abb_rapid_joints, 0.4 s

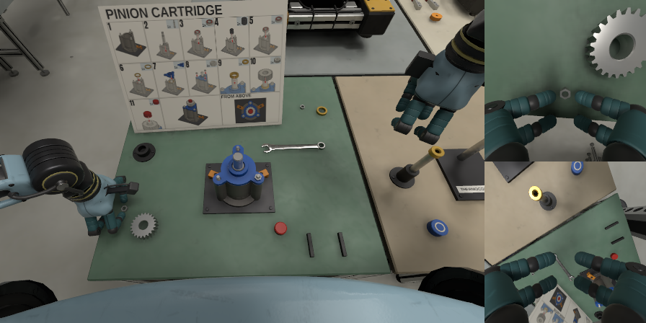R joints 93 78 -76 125 101 -103 -100, 372 -295 216, 1 0 -100, -86 51 0, 22, tips 19 -19 109, 19 19 109, -19 19 109, -19 -19 109. L joints 63 85 -93 136 -114 72 -121, 303 291 -4, 0 0 -100, -100 -8 0, 21, tips 19 19 109, 19 -19 109, -19 -19 109, -19 19 109. Torso joints 660. Base. Camera 119 -2 543, 49 -1 -87, -3 -100 0
T_ROB_R: MoveAbsJ [93.3,78.0,-75.9,125.4,100.6,-103.2,-100.5], vmax, fine, tool0;
T_ROB_R: g_MoveTo 21.7;
T_ROB_R: Set_thumb [18.7,-18.8,108.9];
T_ROB_R: Set_index [18.6,19.1,109.3];
T_ROB_R: Set_middle [-18.6,19.1,109.3];
T_ROB_R: Set_ring [-18.6,-18.9,109.3];
T_ROB_L: MoveAbsJ [63.4,85.1,-93.0,135.7,-113.5,71.8,-120.7], vmax, fine, tool0;
T_ROB_L: g_MoveTo 21.3;
T_ROB_L: Set_thumb [18.6,18.7,109.1];
T_ROB_L: Set_index [18.6,-18.7,109.1];
T_ROB_L: Set_middle [-18.6,-19.0,108.7];
T_ROB_L: Set_ring [-18.6,19.2,109.0];
Set_torso [660.4];
Set_base [0.0,0.0,0.0];

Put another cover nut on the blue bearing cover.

T_ROB_R: g_MoveTo 21.2;
T_ROB_R: Set_thumb [18.7,-18.6,109.4];
T_ROB_R: Set_index [18.6,19.0,109.4];
T_ROB_R: Set_middle [-18.6,19.0,109.4];
T_ROB_R: Set_ring [-18.6,-18.8,109.4];
T_ROB_L: MoveAbsJ [63.0,85.1,-93.2,135.6,-114.3,71.1,-121.0], vmax, fine, tool0;
T_ROB_L: g_MoveTo 21.2;
T_ROB_L: Set_thumb [18.6,18.8,109.0];
T_ROB_L: Set_index [18.6,-18.8,109.0];
T_ROB_L: Set_middle [-18.6,-19.1,108.6];
T_ROB_L: Set_ring [-18.6,19.2,108.9];
Set_base [-0.1,0.0,0.0];
